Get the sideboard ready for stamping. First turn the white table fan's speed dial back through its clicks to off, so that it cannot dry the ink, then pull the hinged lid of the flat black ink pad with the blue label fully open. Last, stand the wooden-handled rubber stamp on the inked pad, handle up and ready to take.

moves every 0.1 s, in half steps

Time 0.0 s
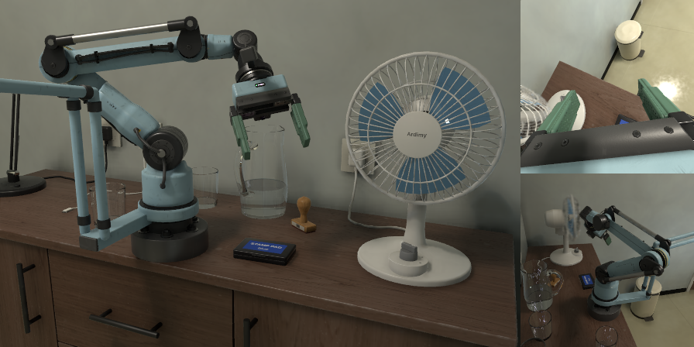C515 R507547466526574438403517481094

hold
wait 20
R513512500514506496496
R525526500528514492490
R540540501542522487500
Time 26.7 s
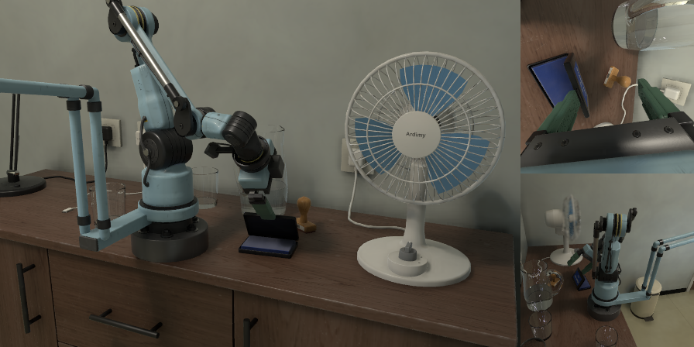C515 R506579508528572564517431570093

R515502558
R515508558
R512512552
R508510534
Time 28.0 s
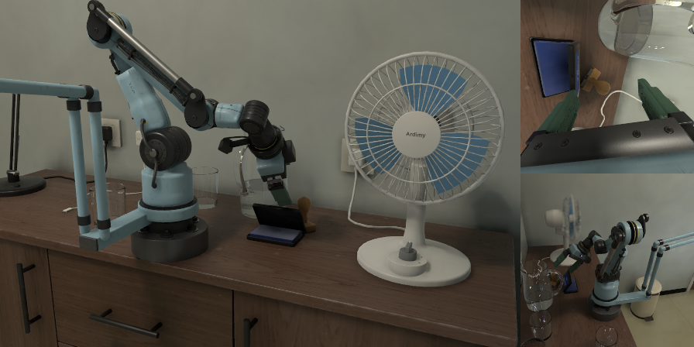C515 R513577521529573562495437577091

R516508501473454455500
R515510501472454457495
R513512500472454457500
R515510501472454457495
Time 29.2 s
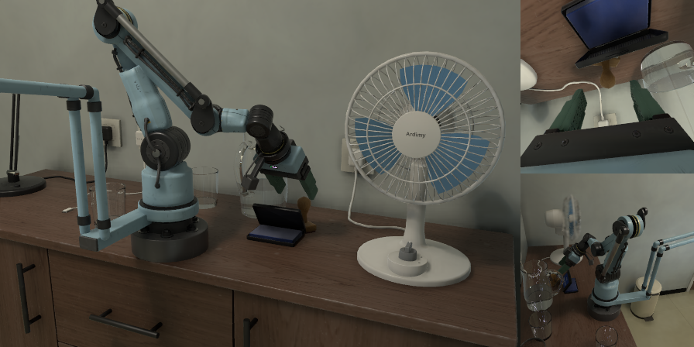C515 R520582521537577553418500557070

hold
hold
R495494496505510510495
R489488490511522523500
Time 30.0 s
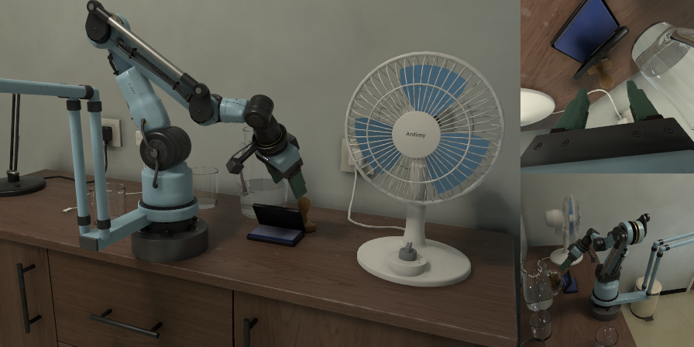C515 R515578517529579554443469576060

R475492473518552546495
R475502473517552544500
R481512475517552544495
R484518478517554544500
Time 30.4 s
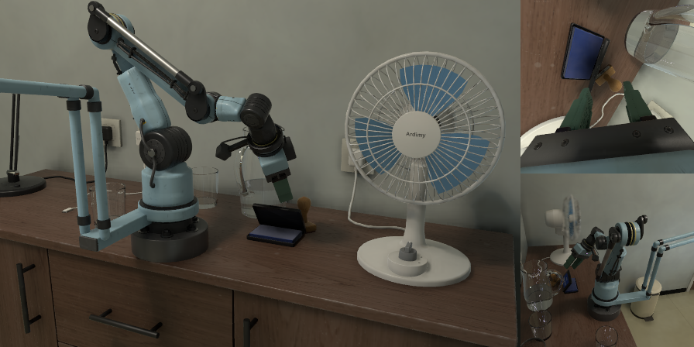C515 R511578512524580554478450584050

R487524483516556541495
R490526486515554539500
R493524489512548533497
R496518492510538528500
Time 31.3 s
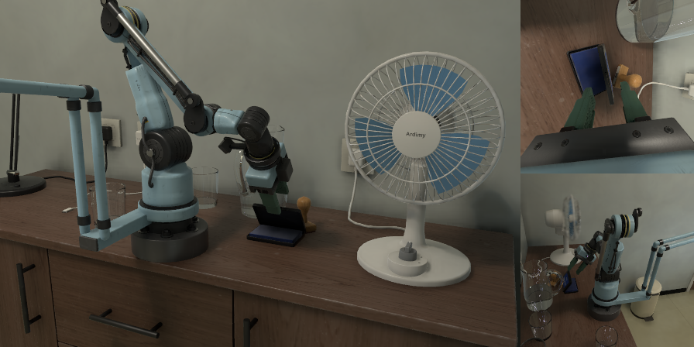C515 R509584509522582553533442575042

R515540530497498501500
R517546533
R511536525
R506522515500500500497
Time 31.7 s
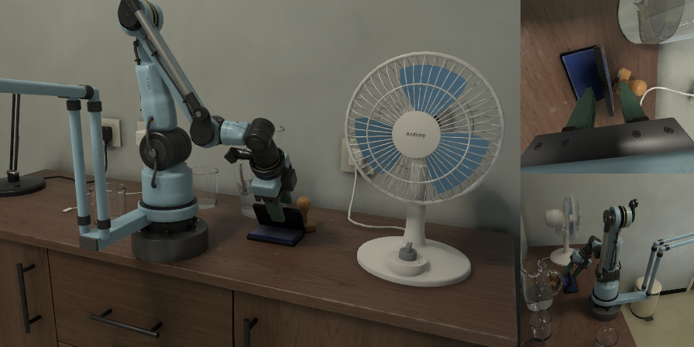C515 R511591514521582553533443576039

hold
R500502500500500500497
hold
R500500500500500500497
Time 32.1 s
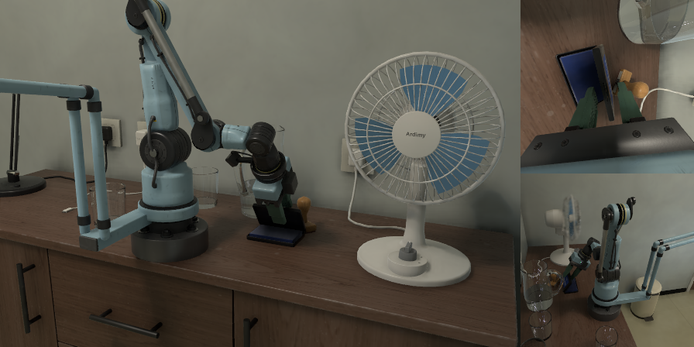C515 R512592515521582553533443575034

hold
R500500500500500500497
hold
R500498500500500500497
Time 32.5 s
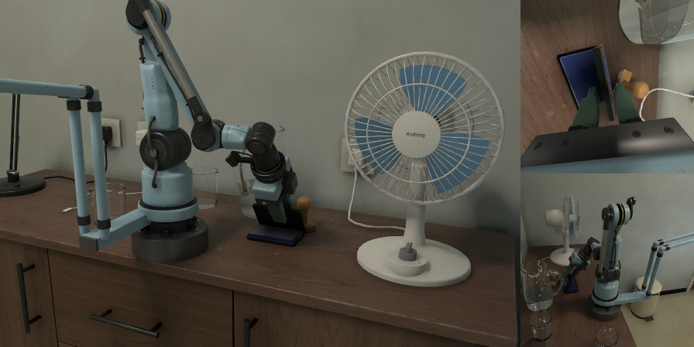C515 R512592515521582552533443575028

hold
R500500500500500500497
hold
R500500500500500500497
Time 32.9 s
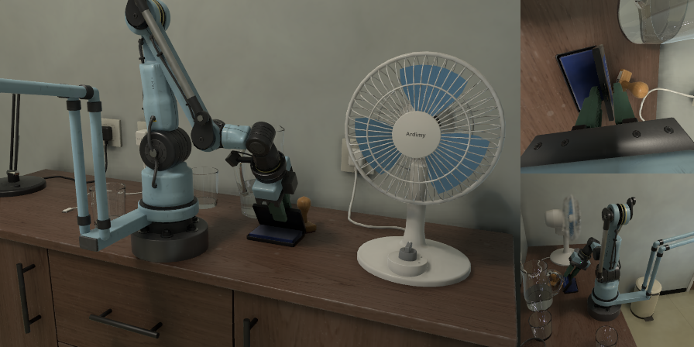C515 R512592515521582552533443575022

hold
R500500500500500500497
hold
R500500500500500500497
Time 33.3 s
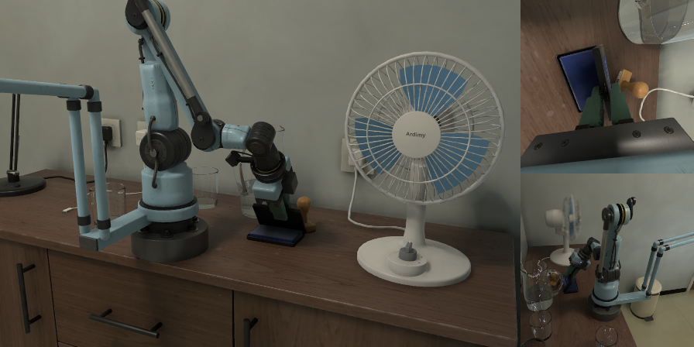C515 R512592515521582552533443575016

hold
R500500500500500500497
hold
R500500500500500500497
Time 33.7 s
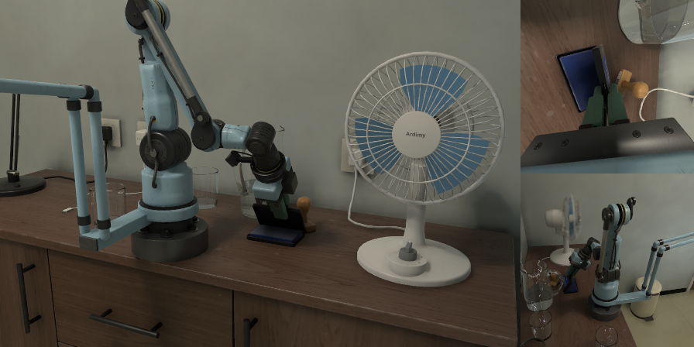C515 R512592515521582552533443575010

hold
hold
hold
hold
R499500497495500503500
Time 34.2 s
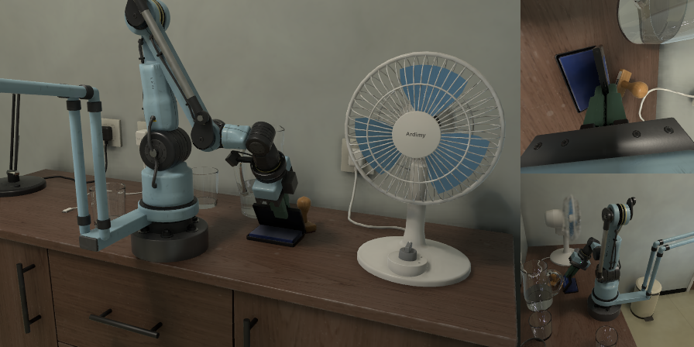C515 R512592515521582553533443575008

R499498496487500506500
R499494491480500508500
R499494489475498511500
R497494489472498514500
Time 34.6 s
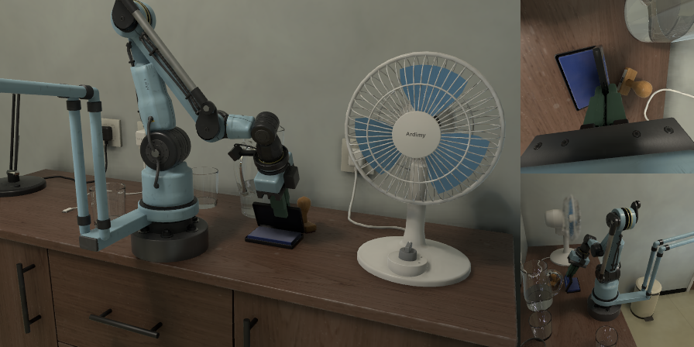C515 R512591513516589542535455582008

R499494489468498515500
R497494489468500515500
R500494487468500513500
R500496487468500513500
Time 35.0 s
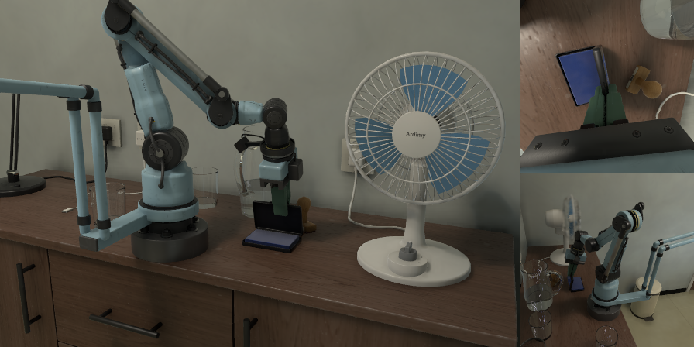C515 R511590511507597522538477590008

R499498489466500514500
R499500489466500514500
R499500489468500515500
R497500489468498515500
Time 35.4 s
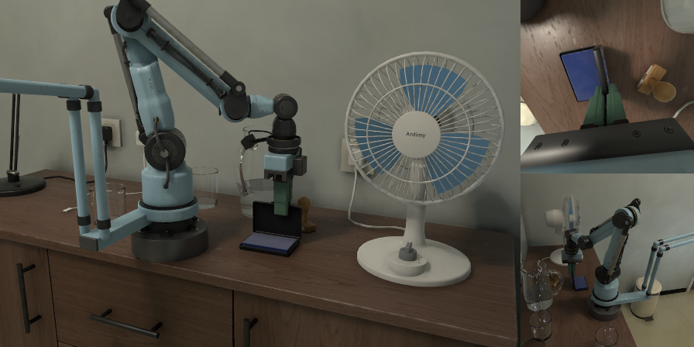C515 R511590509498600500539501592008

R497502489468498515500
R497504489468498515500
R497504489468500515500
R497504489468500515500
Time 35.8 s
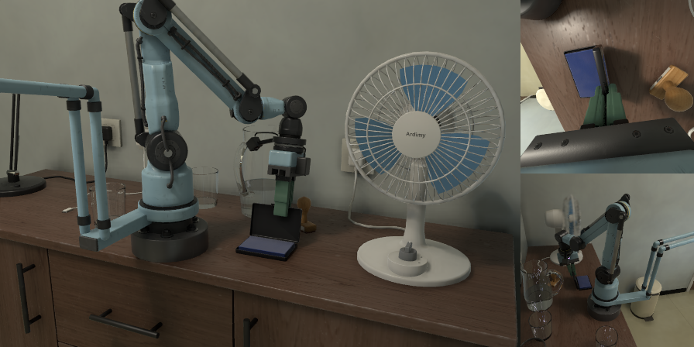C515 R511591507490598481537521590008

R497506489468500513500
R497508489468498513500
R497508489471498511500
R499506491477500511500
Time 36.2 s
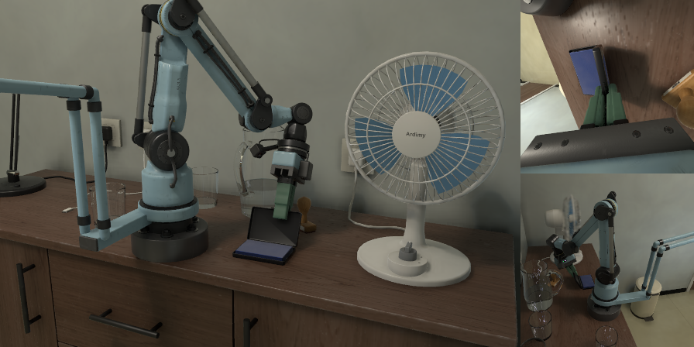C515 R510592505483591461534542584008

R500504494483500507538
R499502496490500505500
hold
hold
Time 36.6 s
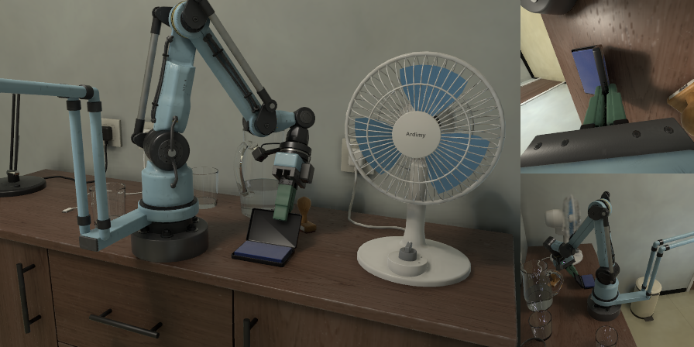C515 R510593504479586454532550580012

hold
hold
hold
hold
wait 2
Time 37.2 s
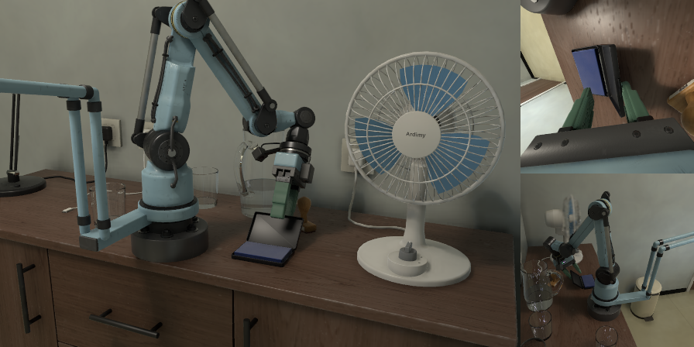C515 R510593504479586454532550580046

R505478510503498499500
R509460518508494496508
R511454525524480491500
R509462524537468485514
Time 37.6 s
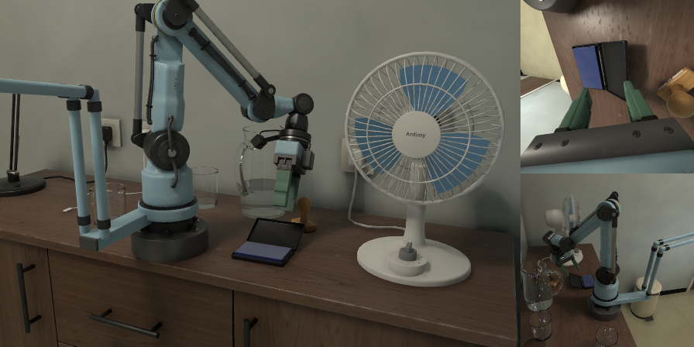C515 R512587507484589458530545584053

R507468523544458477500
R507470523541454471506
R508474528537452466500
R508480534533452463504
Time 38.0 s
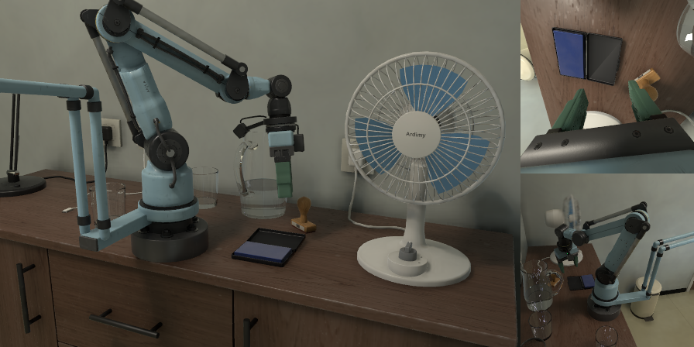C515 R513581512512598486504513599070

R510492539528452461500
R514500540524452459500
R517506544521450456500
R520508542519452456500
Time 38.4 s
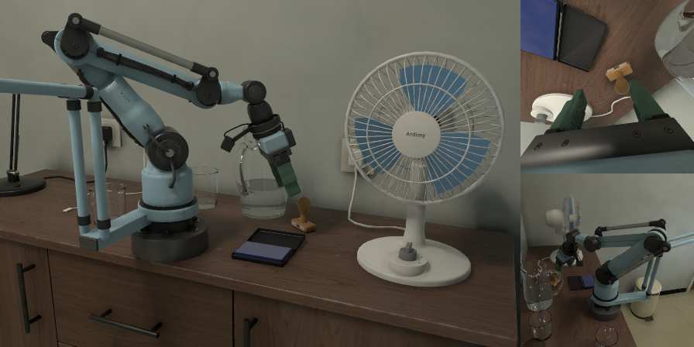C515 R516580520538592510474501597070

R517508537516460459500
R513506530513470466500
R507502517507482479500
hold
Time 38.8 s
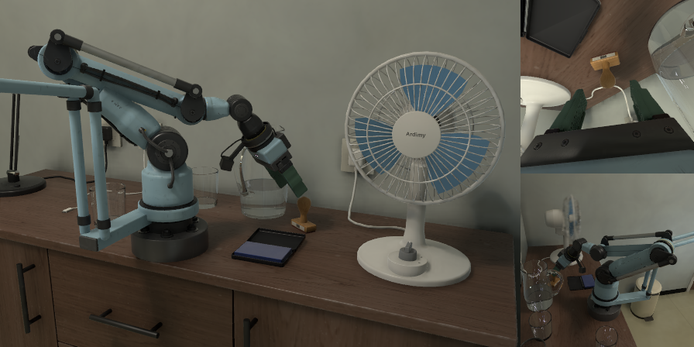C515 R518581525552582524457501590070

hold
hold
R511518506500500500492
R522534511
R528544516500500500485
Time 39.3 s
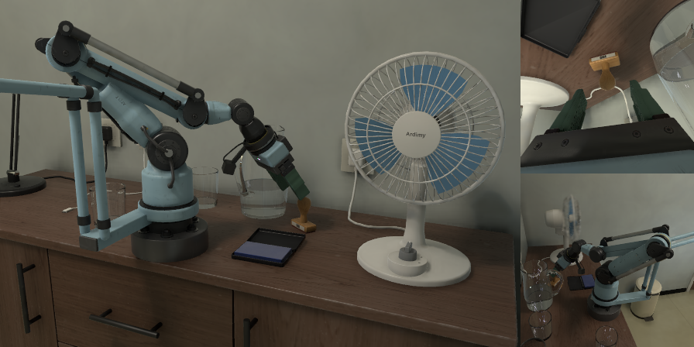C515 R519583525552582524457501590070

R527544515
R525544515501500503495
R523542512
R522536509
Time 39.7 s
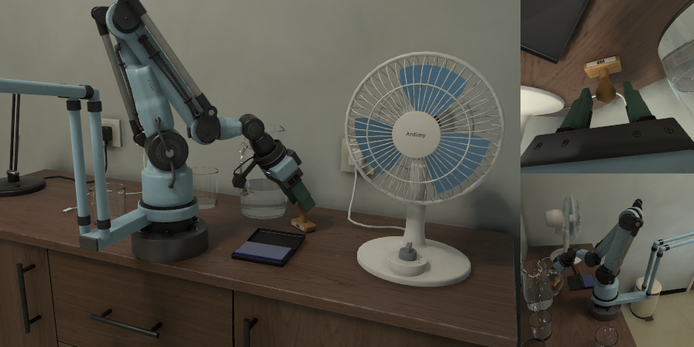C515 R525592529552582525457500590050

R515524507
hold
hold
R498500499498500499460
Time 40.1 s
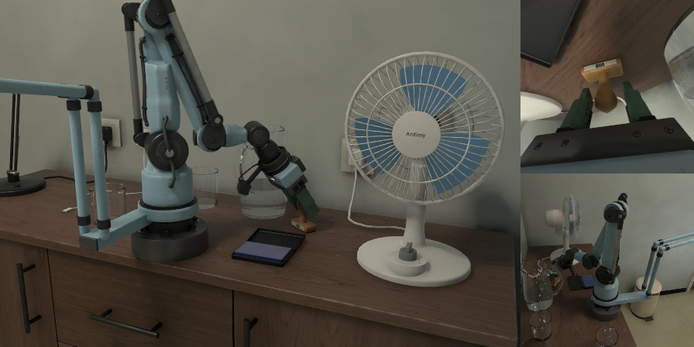C515 R527595529552582525457500590050

R500500500500500500460
R500500500500500500460
hold
R500500500500500500460
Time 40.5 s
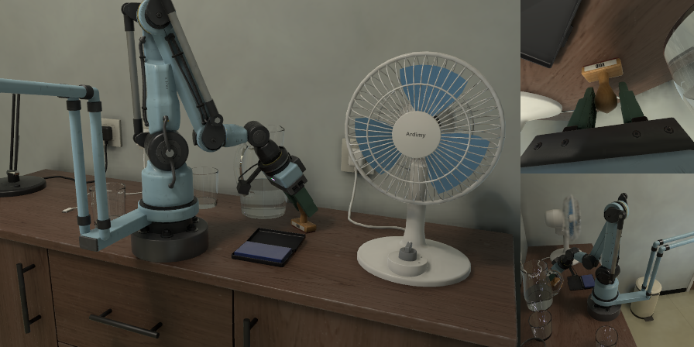C515 R526595529552582524457500590031

R500500500500500500490
R500500500500500500490
R500500500500500500490
R500500500500500500490
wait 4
R500478500
R500456500
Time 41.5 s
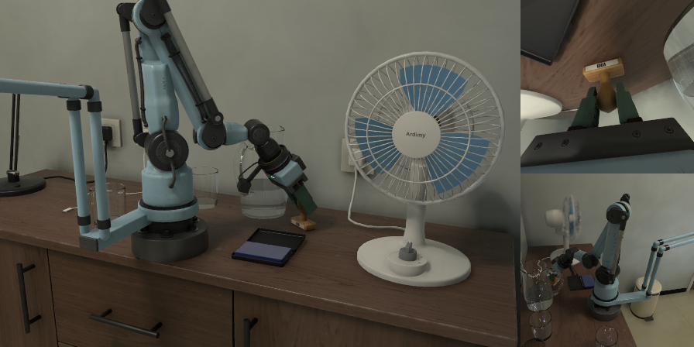C515 R527593529552582524457500590029

R490444486500492500500
R479448468500482500500
R468454449501472498500
R461462439501466498500
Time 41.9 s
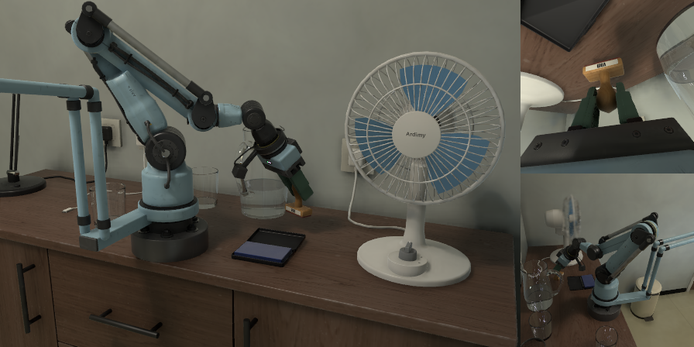C515 R522584523548582531446500584029

R454472430500462500500
R451480425498460499500
R448484422498460499500
R445488419500458500500
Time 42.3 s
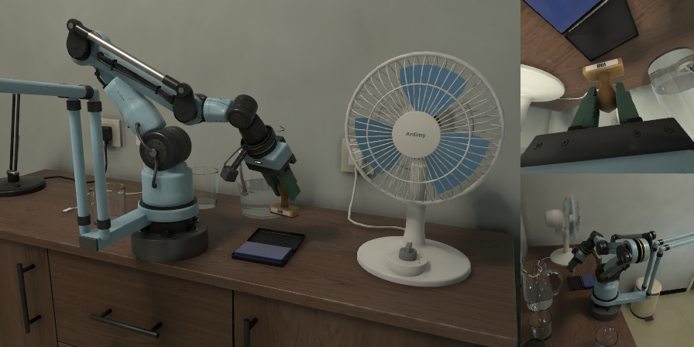C515 R513580509539582542427500568029

R441494411500454500500
R438502406500452500500
R451524425497462501500
R469546454497478503500
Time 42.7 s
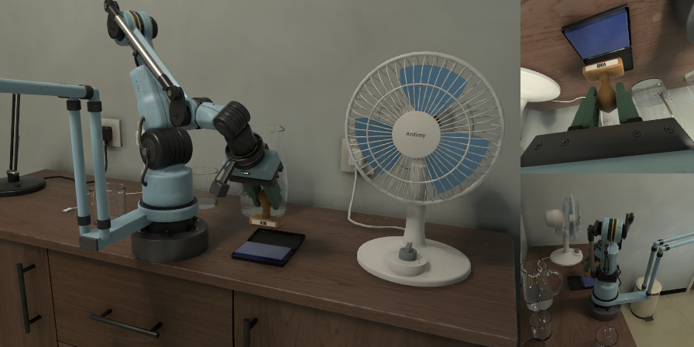C515 R503581494528581551412501547029

R487546483499490504500
R494526494499496502500
hold
hold
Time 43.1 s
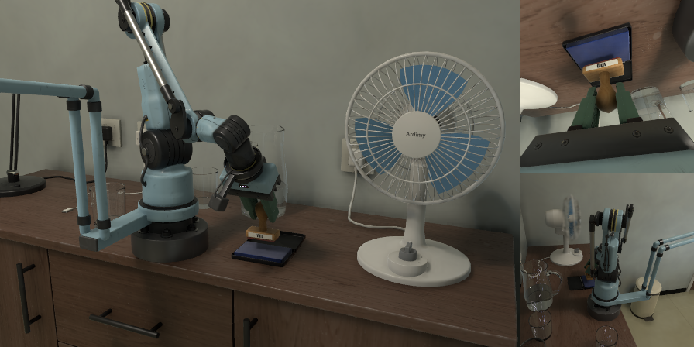C515 R502586492526582552410500544029

hold
R501516498
R501532498
R501536498
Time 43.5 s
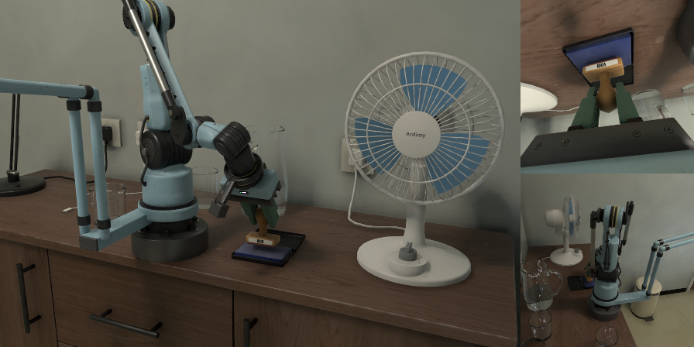C515 R502588492526582551410500544029

R501528498
hold
hold
hold
R498502499500500500531
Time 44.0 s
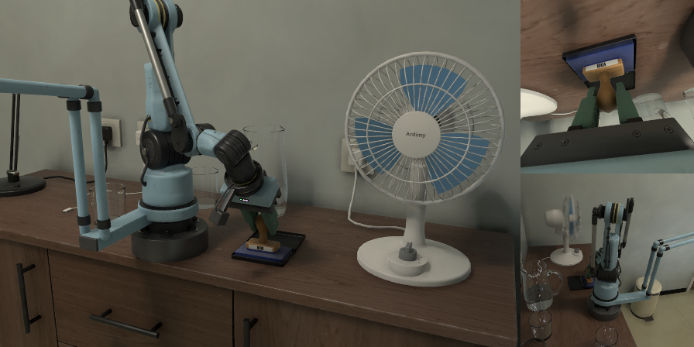C515 R502592492526582551410500544029

hold
hold
hold
hold
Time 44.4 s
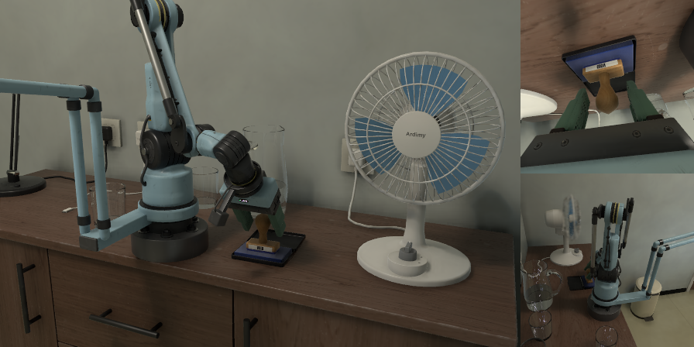C515 R502592492526582551410500544060

hold
R500496500
R495474490
R490448478500500500505
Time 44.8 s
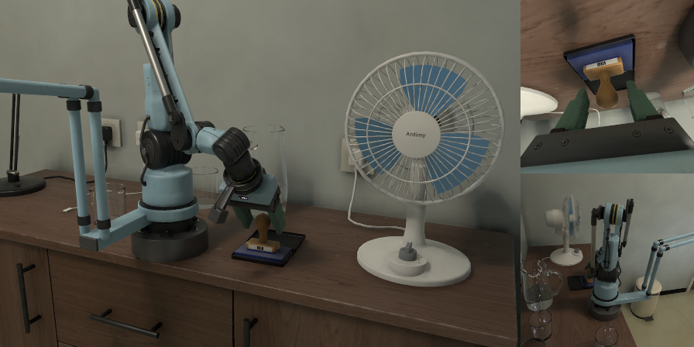C515 R502589491526582551410500544060

R485426470
R485416470500500500507
R484406472
R484398472500500500510
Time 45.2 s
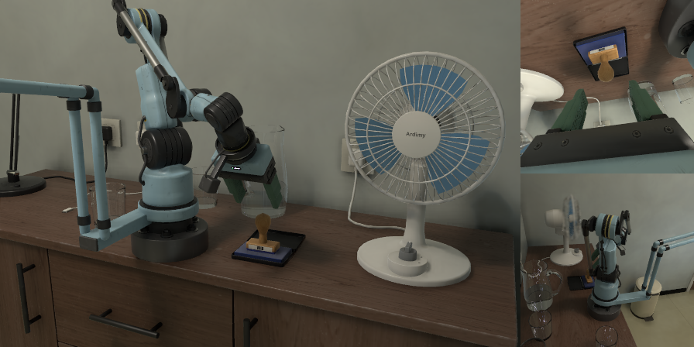C515 R499573485526582551410500544071

R485390470
R486394472
R492426480
R494466492
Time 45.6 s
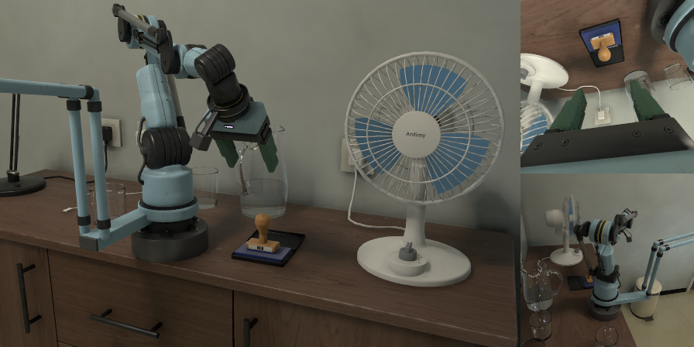C515 R496556480526582551410500544070

hold
R500500500
hold
hold
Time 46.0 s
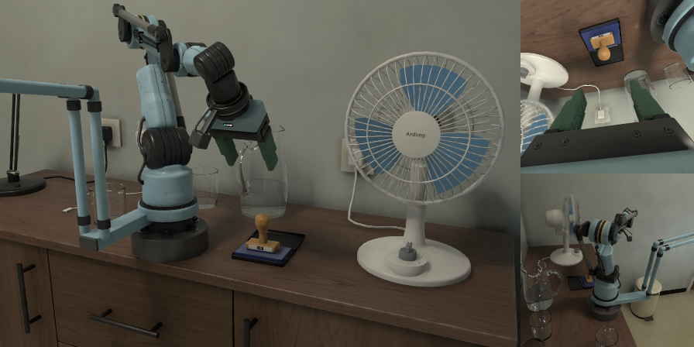C515 R496556480526582551410500544070

hold
hold
hold
hold
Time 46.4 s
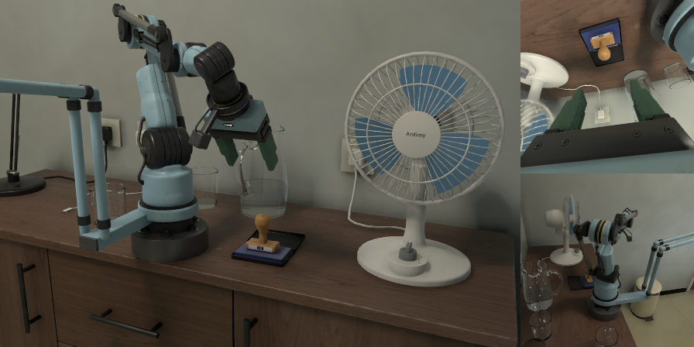C515 R496556480526582551410500544070

done
